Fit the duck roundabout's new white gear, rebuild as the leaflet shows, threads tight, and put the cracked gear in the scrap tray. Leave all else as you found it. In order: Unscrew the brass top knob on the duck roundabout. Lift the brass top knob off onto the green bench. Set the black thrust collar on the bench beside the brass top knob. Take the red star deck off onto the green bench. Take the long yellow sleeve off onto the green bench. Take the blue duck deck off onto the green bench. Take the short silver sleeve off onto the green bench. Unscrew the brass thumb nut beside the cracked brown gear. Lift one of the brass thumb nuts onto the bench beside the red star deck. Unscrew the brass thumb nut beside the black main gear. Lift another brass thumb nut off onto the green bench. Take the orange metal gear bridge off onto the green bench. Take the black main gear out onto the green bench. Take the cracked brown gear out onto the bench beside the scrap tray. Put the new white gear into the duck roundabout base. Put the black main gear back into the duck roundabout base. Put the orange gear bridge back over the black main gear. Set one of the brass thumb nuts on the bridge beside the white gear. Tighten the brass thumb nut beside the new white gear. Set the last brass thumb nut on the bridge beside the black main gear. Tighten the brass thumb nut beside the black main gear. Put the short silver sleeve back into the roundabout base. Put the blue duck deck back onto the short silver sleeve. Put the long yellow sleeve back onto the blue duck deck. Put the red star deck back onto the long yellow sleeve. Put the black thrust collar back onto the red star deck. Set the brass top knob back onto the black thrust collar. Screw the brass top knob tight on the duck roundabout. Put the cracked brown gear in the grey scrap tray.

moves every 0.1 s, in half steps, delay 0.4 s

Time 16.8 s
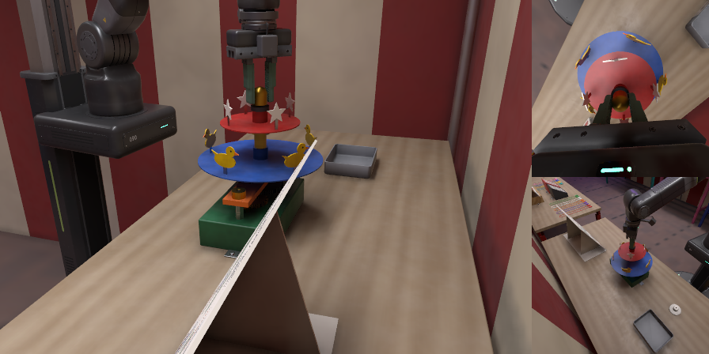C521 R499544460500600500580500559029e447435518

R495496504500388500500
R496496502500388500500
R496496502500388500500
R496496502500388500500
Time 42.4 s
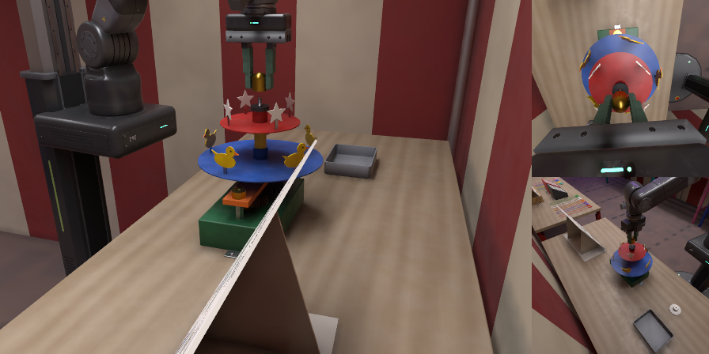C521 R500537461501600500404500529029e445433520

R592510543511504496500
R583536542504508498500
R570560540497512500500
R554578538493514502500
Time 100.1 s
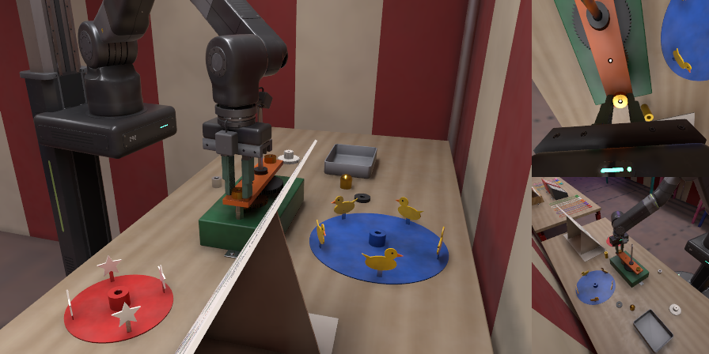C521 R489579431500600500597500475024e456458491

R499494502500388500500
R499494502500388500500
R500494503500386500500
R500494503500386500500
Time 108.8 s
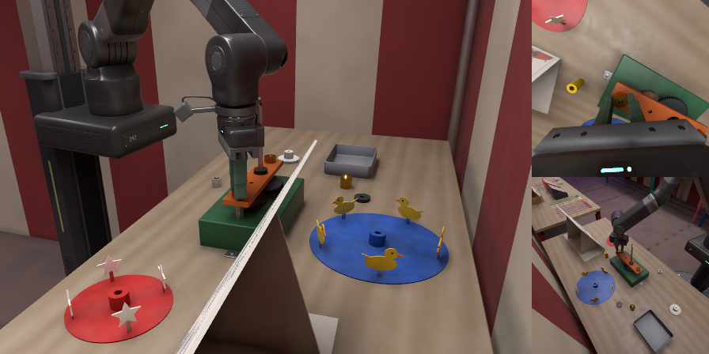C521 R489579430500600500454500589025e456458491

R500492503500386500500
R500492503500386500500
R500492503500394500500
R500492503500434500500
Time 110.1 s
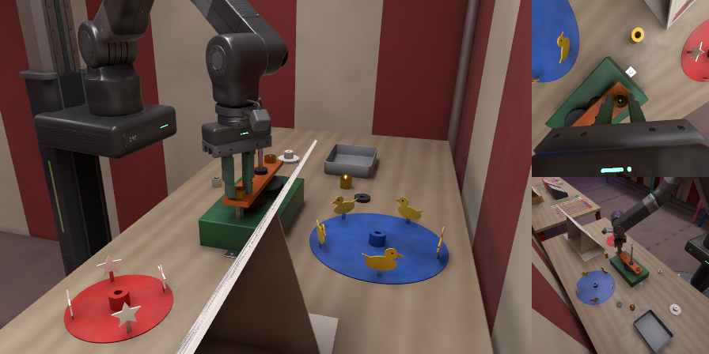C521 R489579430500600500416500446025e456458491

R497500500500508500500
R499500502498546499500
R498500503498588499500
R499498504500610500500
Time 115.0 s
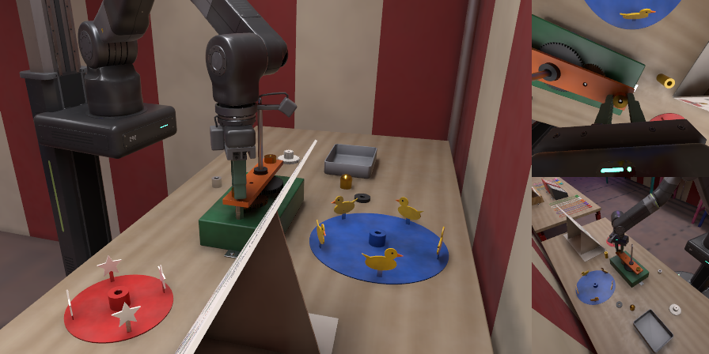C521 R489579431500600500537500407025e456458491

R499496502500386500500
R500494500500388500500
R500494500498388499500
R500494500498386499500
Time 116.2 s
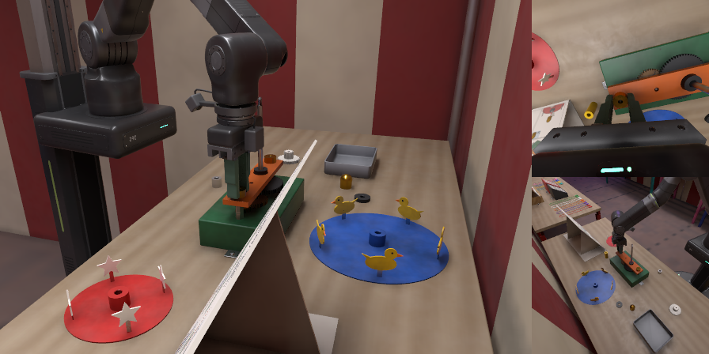C521 R489579431500600500526500597025e456458491

R500492503500386500500
R500492503500386500500
R500492503498386499500
R500492503500386500500
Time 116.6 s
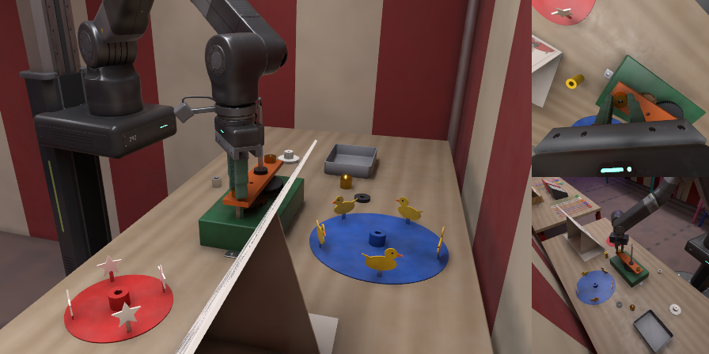C521 R489579430500600500446500584025e456458491

R500492503500386500500
R500492503500386500500
R500492503500394500500
R500492503500432500500
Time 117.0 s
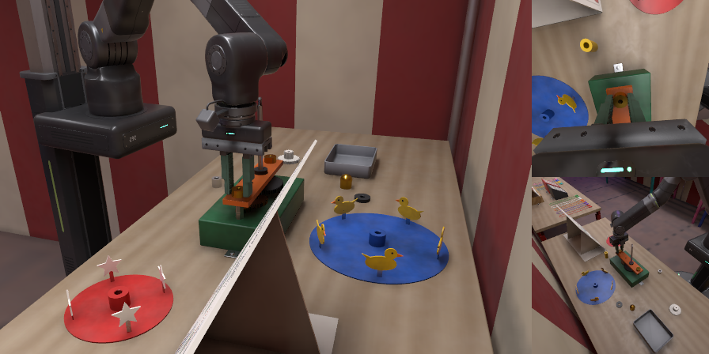C521 R489578430500600500401500516025e456458491

hold
hold
hold
R499492504500500500514
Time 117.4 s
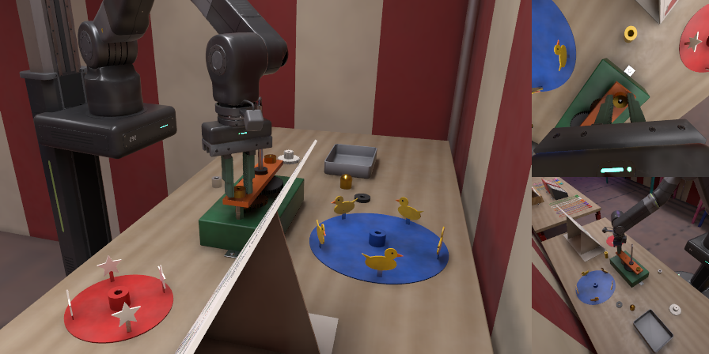C521 R489578430500600500415500448025e456458491

hold
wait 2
R499500502500526500500
R499500502500570500500
R499500502500602500500
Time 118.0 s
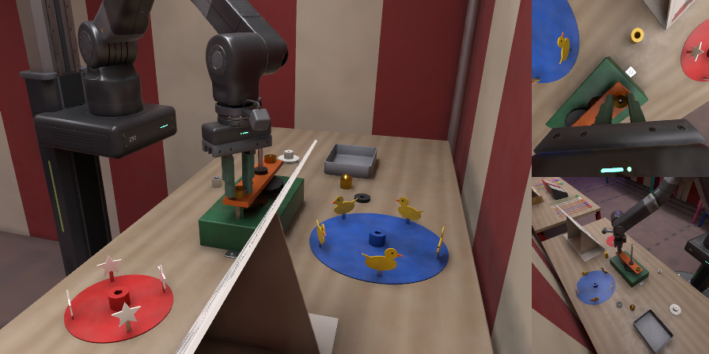C521 R490578430500600500416500446039e456457492

R498500503500612500500
R499500502500614500500
R499498502498614499500
R499498502498614499500
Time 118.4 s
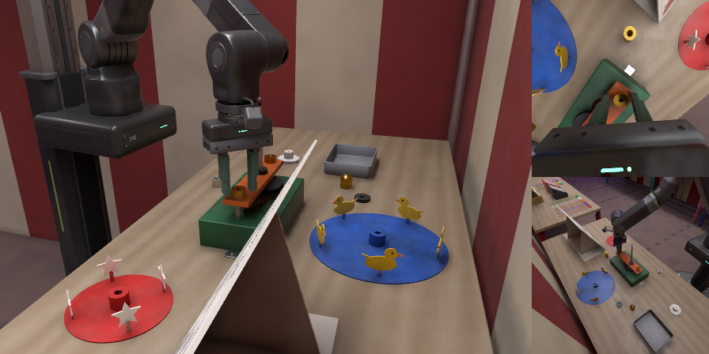C521 R490578431500600500403500477039e456457491

R498498503500612500500
R500498503500612500500
R500498503500614500500
R499498502500614500500
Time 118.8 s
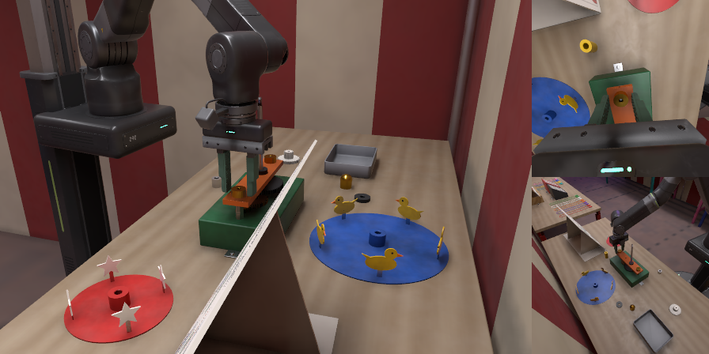C521 R489578430500600500418500557039e456457491

R499500502501614498500
R499500502500614500500
R498498503500614500500
R499498504500614500500
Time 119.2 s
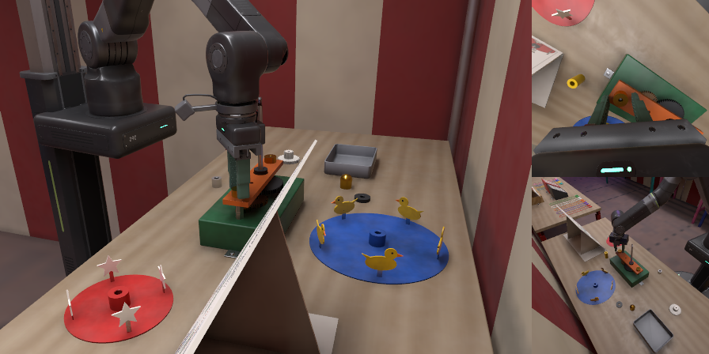C521 R489578431500600500487500599039e456457491

R499498502500614500500
R500498503500614500500
R499498502498614499500
R499498502498612499500
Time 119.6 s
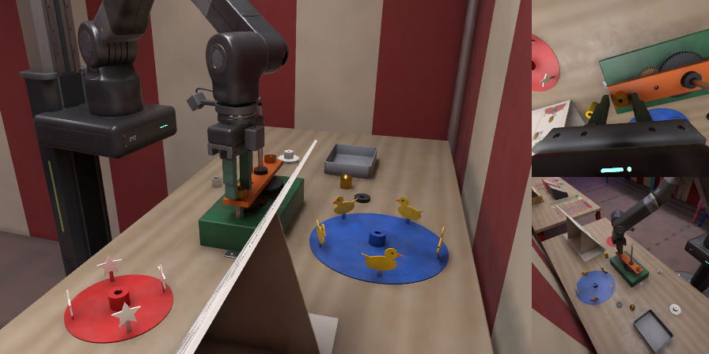C521 R489578430500600500565500576039e456458491

R499498502500612500500
R500498503501614498500
R500500503500614500500
R499498502500614500500
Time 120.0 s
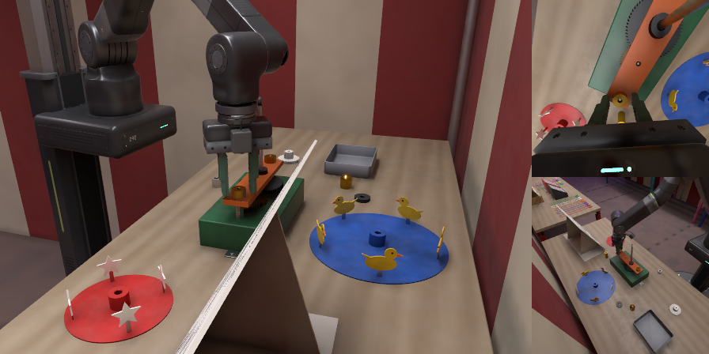C521 R489578430500600500600500503039e456458491

R499498502498614499500
R498498503498614499500
R499500504500614500500
R500498503500614500500
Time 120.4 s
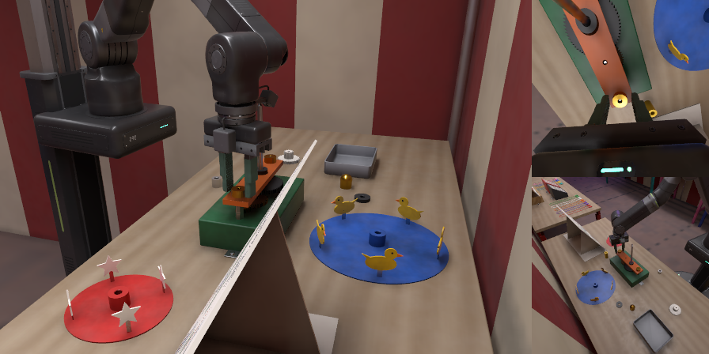C521 R489578430500600500570500428039e456458491

R499498502500612500500
R499498502500588500500
R499498502498544499500
R500498503498512499500
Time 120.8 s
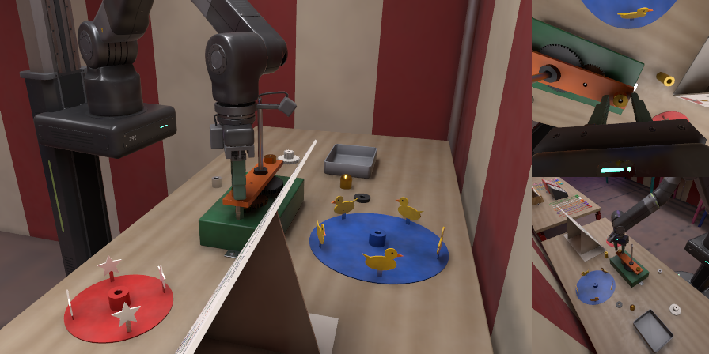C521 R489578431500600500493500400039e456458491

hold
hold
R499498502500500500461
hold
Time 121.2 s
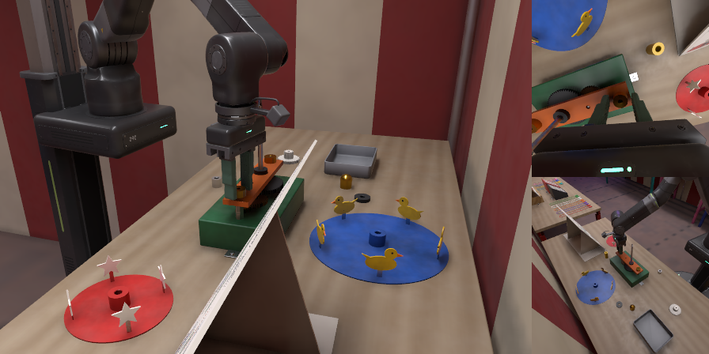C521 R489578430500600500445500416039e456458491

hold
hold
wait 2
R499498502500474500500
R499498502500430500500
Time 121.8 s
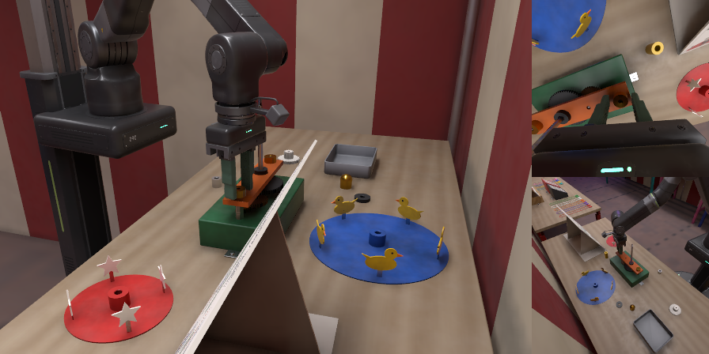C521 R489578430500600500445500416025e456458491

R499498502500398500500
R499498502500388500500
R499498502500386500500
R499498502499386502500
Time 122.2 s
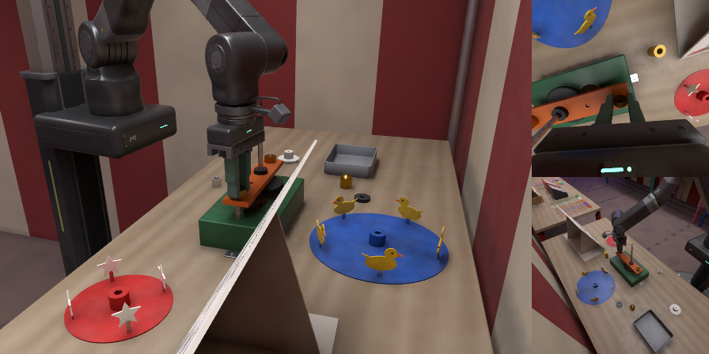C521 R489578430500600500466500406024e456458491

R499498502499386502500
R499498502500386500500
R499498502500386500500
R499498502500386500500
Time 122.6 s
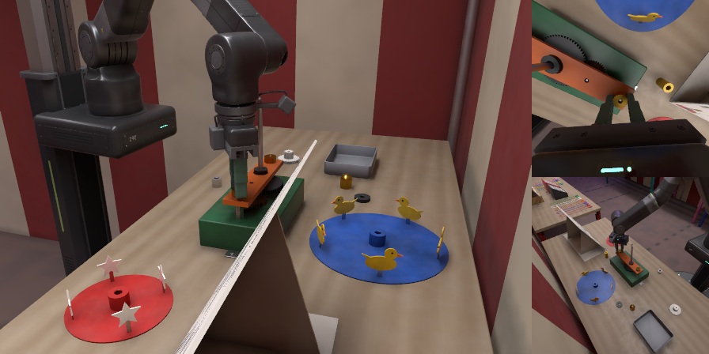C521 R489578431500600500546500411024e456458491

R499496502500386500500
R499496502500386500500
R500496500500386500500
R500496500500386500500
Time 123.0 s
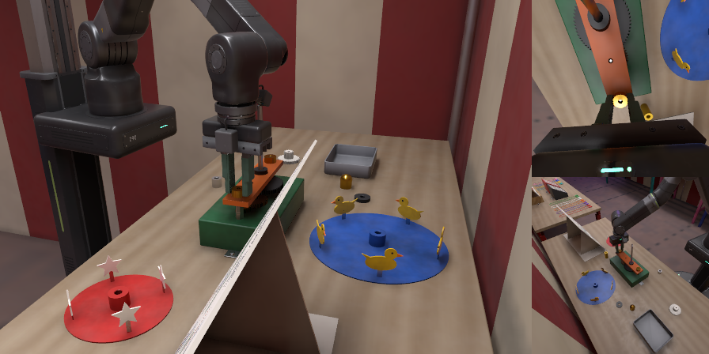C521 R489578431500600500597500475024e456458491

R500496500498386499500
R502496501498388499500
R502496501500388500500
R502496501500386500500
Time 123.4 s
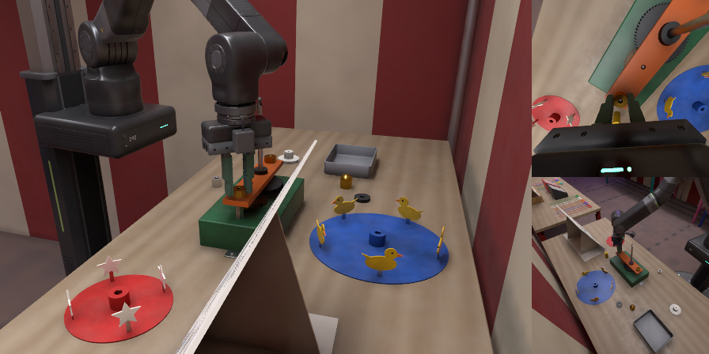C521 R489578431500600500583500555024e456458491

R502496501498386499500
R502496501498386499500
R500494503500386500500
R500494503500386500500
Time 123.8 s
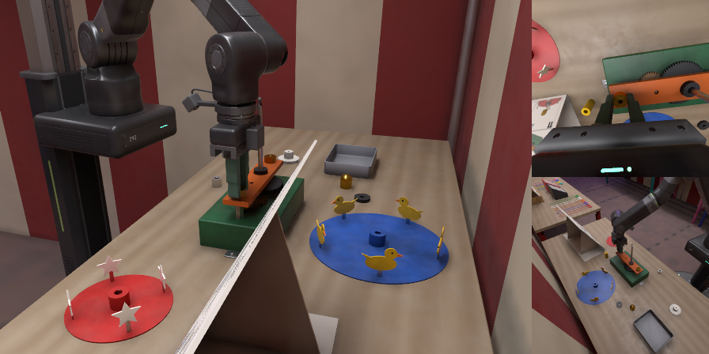C521 R489578431500600500516500599024e456458491

R500494503498386499500
R500494503500386500500
R500494503500386500500
R500494503500386500500
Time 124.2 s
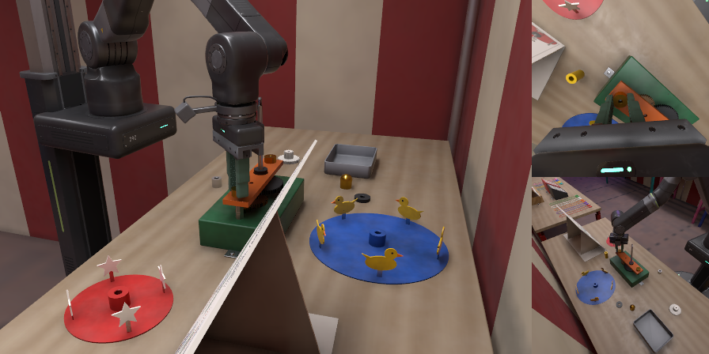C521 R489578430500600500437500578024e456458491

R500494503500386500500
R499498502500386500500
R499498502500412500500
R498498503500456500500
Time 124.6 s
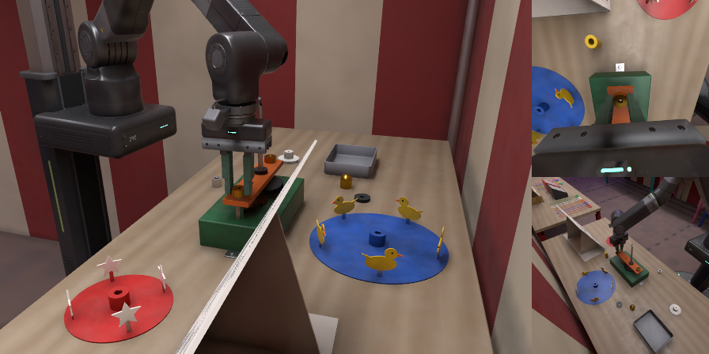C521 R489578430500600500400500505024e456457491

hold
hold
hold
R499488502
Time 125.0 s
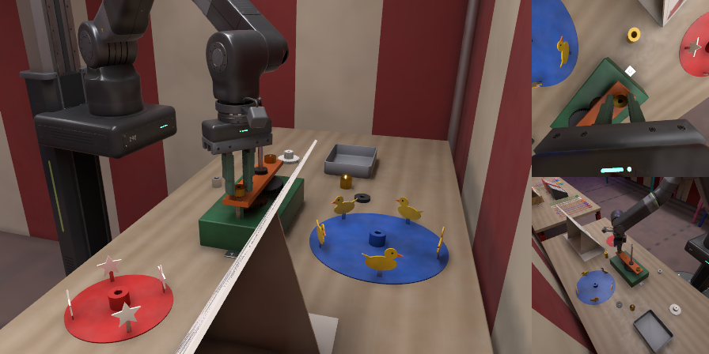C521 R489578430500600500415500447024e456457492

R500478503
R500472503
R500476503
R499484502
hold
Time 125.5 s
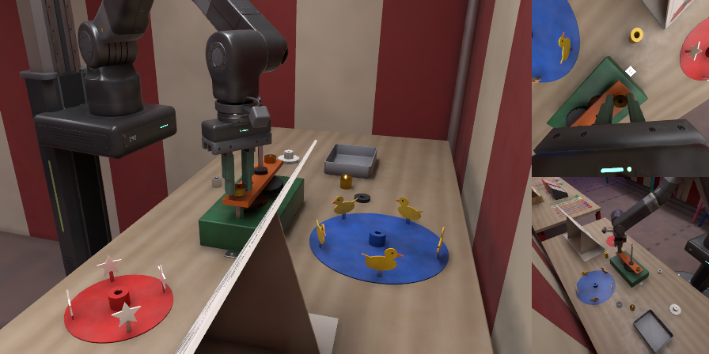C521 R489576430500600500415500447024e455456492

hold
hold
R482488494500512500500
R465478484503526500500
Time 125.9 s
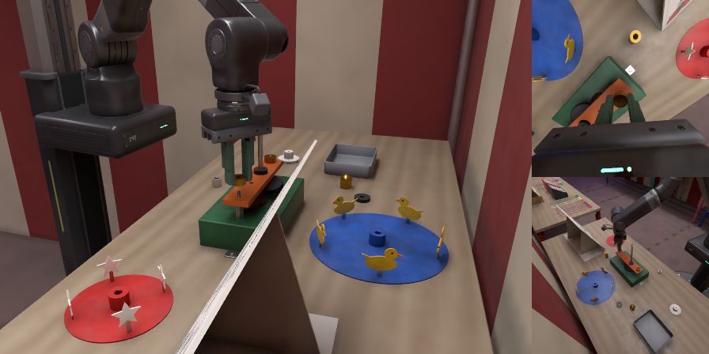C521 R489572431500600500415500447024e454455493

R461480476503534500500
R466492472502538501500
R475512469499538502500
R482526467497538500500
R489538467496538499500
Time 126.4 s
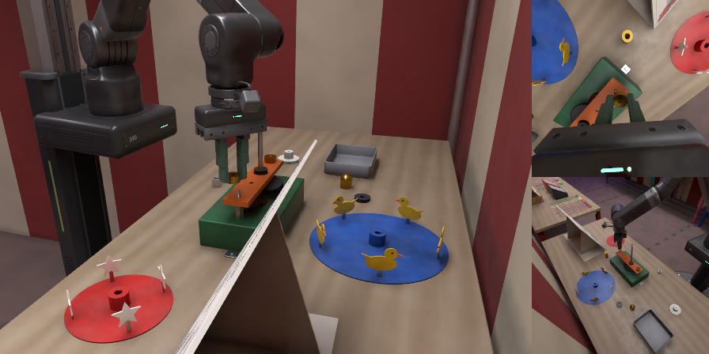C521 R485570428500600501409501458024e451453491

R488548466496538499500
R482556467497538500500
R478560466498538499500
R472566467500538500500
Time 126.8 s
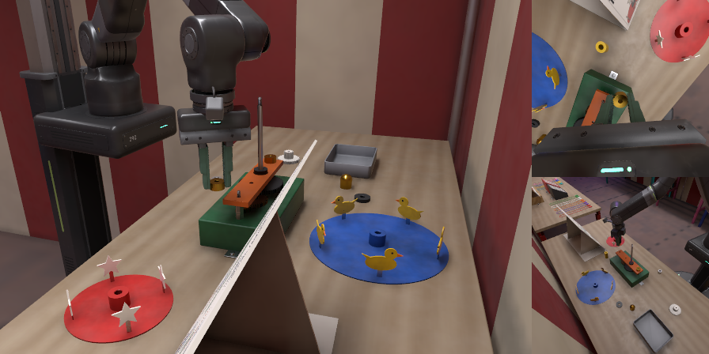C521 R480573421500600501401500485024e450458486

R469570467500536500500
R477568478500526500500
R486560489498514499500
R495544496498506499500
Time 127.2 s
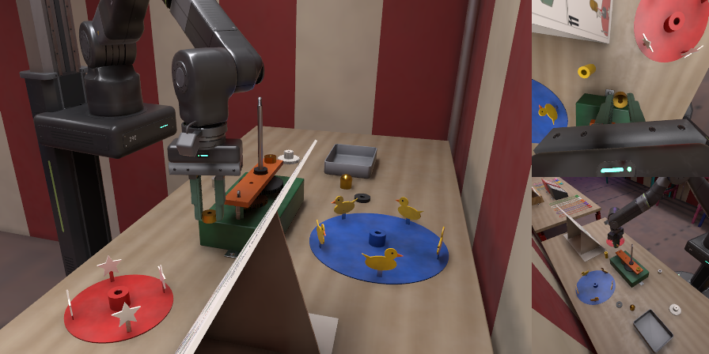C521 R476586413500600499401500513024e450468478

R499532502
R499516502
hold
hold
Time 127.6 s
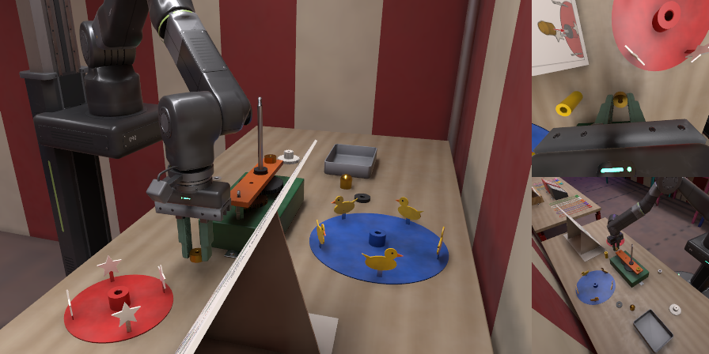C521 R472600409500600500404500529024e451478472

R499500502500500500518
hold
hold
hold
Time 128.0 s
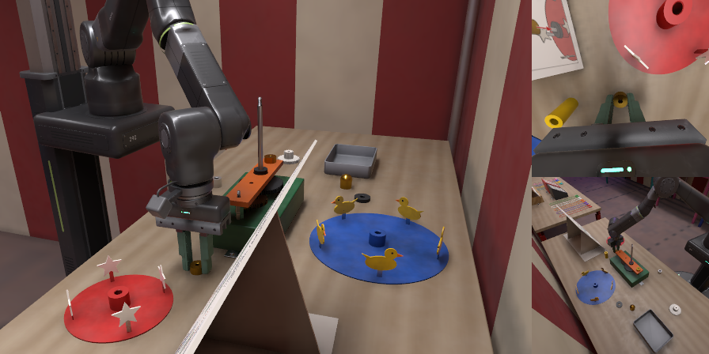C521 R472603409500600500404500530024e451479471

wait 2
R499484504
R500462503
R512440507501504498500
R532430511504514498500
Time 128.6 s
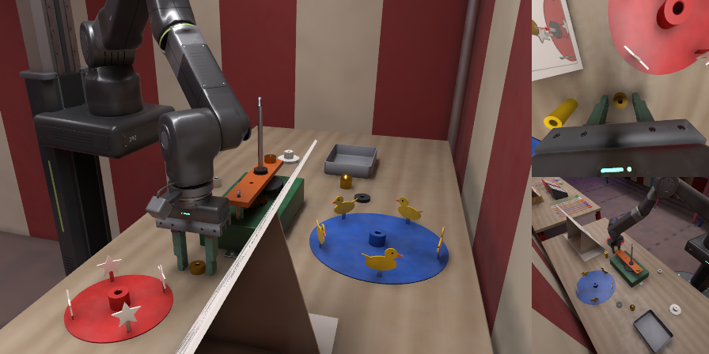C521 R472604408500600500404500530042e451479471

R551426518507522498500
R568424523511528496500
R575426530511532496500
R577430540509534494500
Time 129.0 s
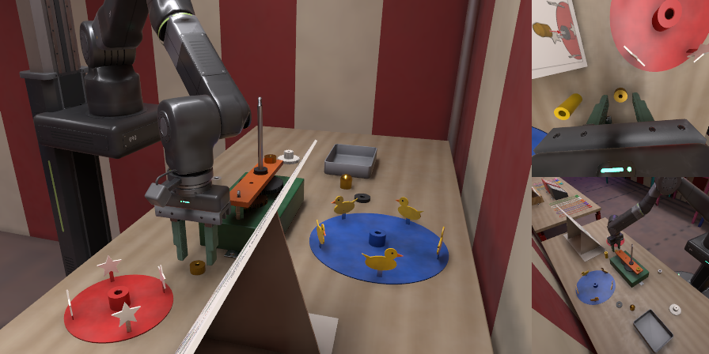C521 R474595409501600501405501532042e451473475

R576440552506532495500
R575448560504530495500
R575458570502526497500
R573466576500524497500
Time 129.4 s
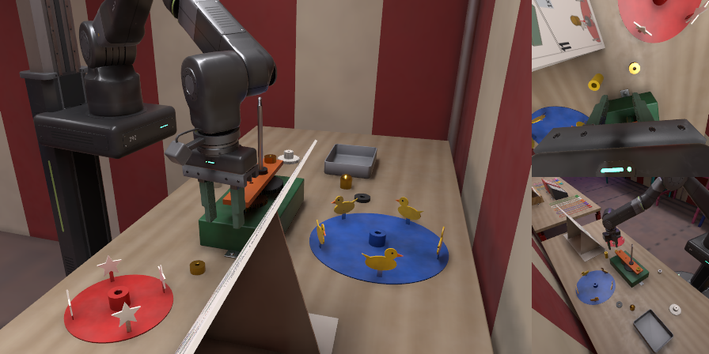C521 R488580414504600507414500551042e454467481

R569472581500524497500
R568474583500524497500
R564476585498524499500
R555480590497524500500
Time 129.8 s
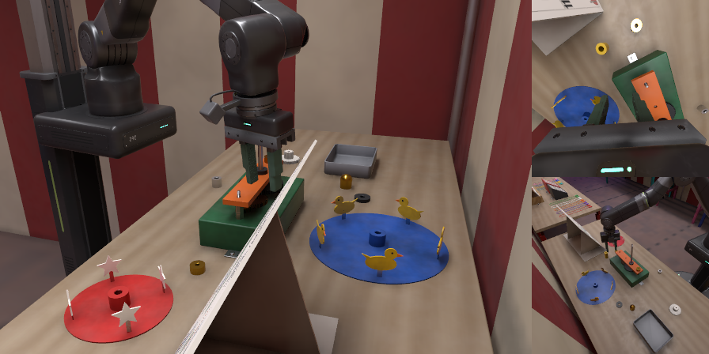C521 R505570427509599507427501568042e459460492

R534486595496528502500
R505496598495532504500
R471508596492534507500
R443518587492532511500
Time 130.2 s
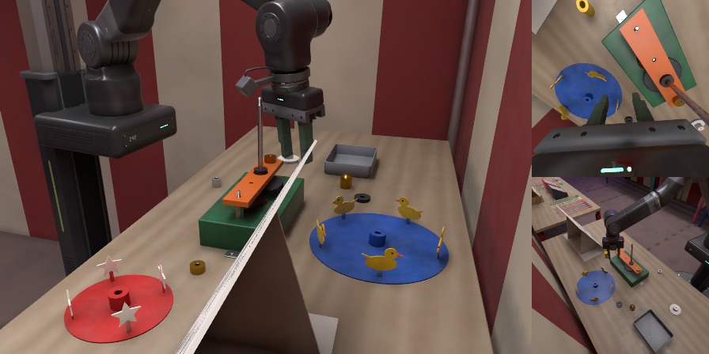C521 R519565445511599504441503580042e463454504

R432526574493530512500
R431528563494526511500
R445530544496520509500
R466534519498512506500
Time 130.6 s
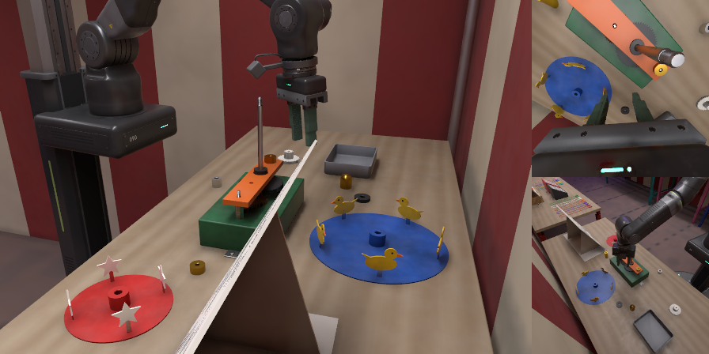C521 R518565465507600497461505592042e462446517

R483540502
R492542497
R497530498
R497514500
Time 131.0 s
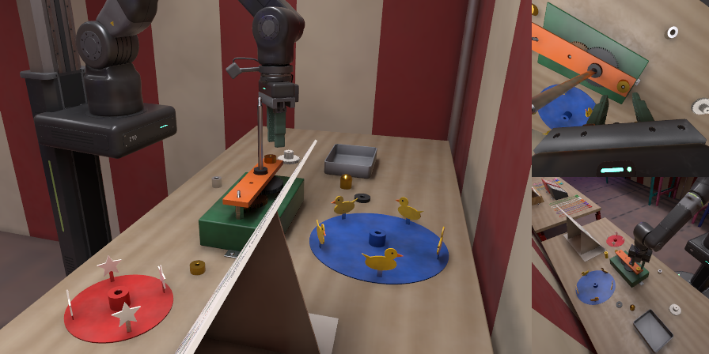C521 R505572476499600493477507597042e462443521

hold
hold
hold
R498498499500514500500
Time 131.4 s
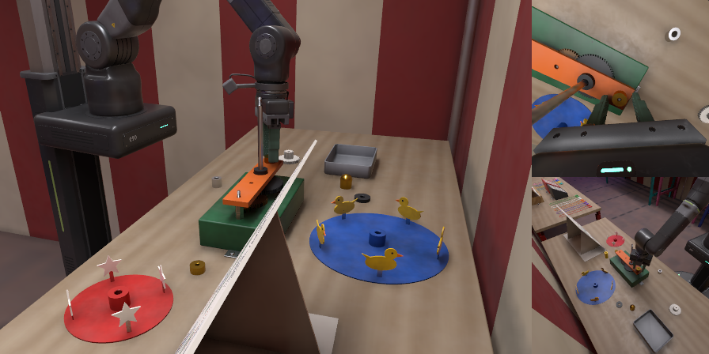C521 R504579476498600493478506597042e465447519

R498498499500526497500
R498498499500532497500
R500498500500530497500
R500498500500520500500
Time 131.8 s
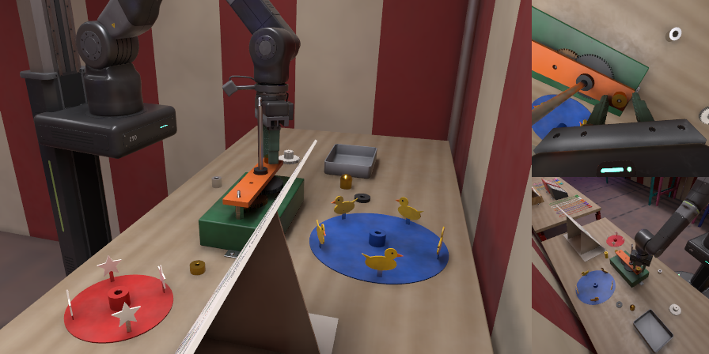C521 R504579476498600493481506598042e465447519

R499498502
hold
R499498502500500500460
R499500502498500499460
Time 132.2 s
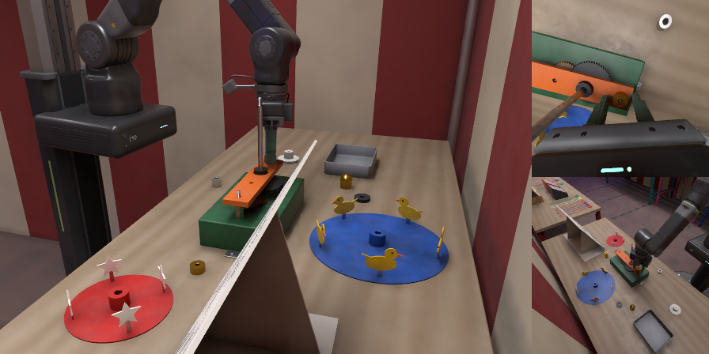C521 R504579475498600493501507600042e465447519

R499500502498500499460
hold
R497498500500500500474
hold
R499498502500494500500
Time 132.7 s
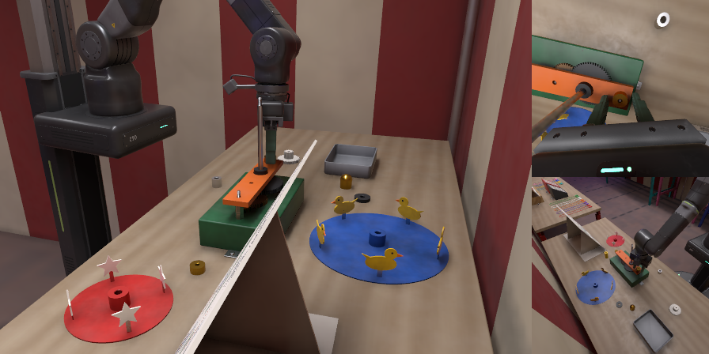C521 R504579476498600493502507600026e465447519

R499498502500466503500
R499498502501434506500
R499498502501418506500
R499498502499416504500
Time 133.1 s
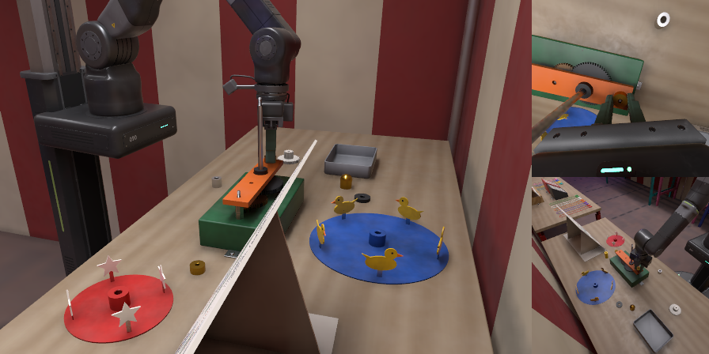C521 R504579476498600494500506600024e465447519

R499498502499416504500
R499498502501422506500
R499498502500452503500
R499498502500482500500
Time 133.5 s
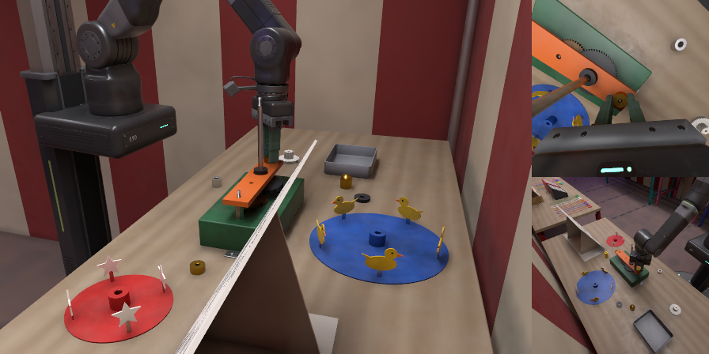C521 R504579476498600494449504586024e465447519

hold
R499498502500500500500
hold
hold
